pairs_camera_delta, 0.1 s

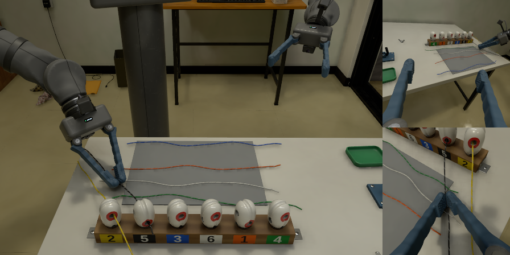R -161 113 708, 48 88 -2, -74 39 -55, 0. L 277 -162 857, -46 71 -54, -88 -27 40, 124. Camera 520, 0 -82 -57

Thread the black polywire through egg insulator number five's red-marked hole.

R: position x=+1 y=+0 z=-1 rotation rx=-0.1 ry=+0.1 rz=-0.2 grip=-1 | L: position x=+0 y=+0 z=+0
